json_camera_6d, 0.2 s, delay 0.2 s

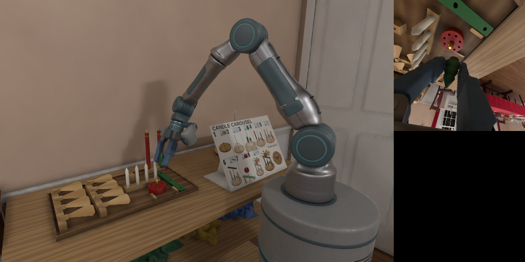R -132 131 952, -30 94 -15, 78 16 -60, 30. Base. Camera 507, 0 -97 -25
{"arm": {"position": [-0.132, 0.131, 0.952], "rotation": [0.546, 0.297, 0.783, 0.782, 0.156, -0.604], "gripper": 0.030}, "base": [0.000, 0.000, 0.000]}

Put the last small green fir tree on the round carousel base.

{"arm": {"position": [-0.075, 0.060, 1.011], "rotation": [0.585, 0.299, 0.753, 0.746, 0.164, -0.645], "gripper": 0.000}, "base": [0.000, 0.000, 0.000]}
